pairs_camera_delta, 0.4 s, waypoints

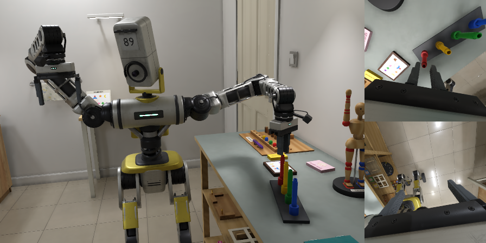R -405 -71 1024, 5 97 24, -99 8 -11, 110. L 379 109 1154, 5 97 24, -79 19 -58, 26. Base. Camera 559, -5 -97 -24

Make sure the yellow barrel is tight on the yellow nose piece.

R: position x=+0 y=+0 z=+0 | L: position x=-7 y=+4 z=-53 rotation rx=+0.1 ry=+0.0 rz=+0.1 | base forward=+0 left=+0 turn_left=+0.0
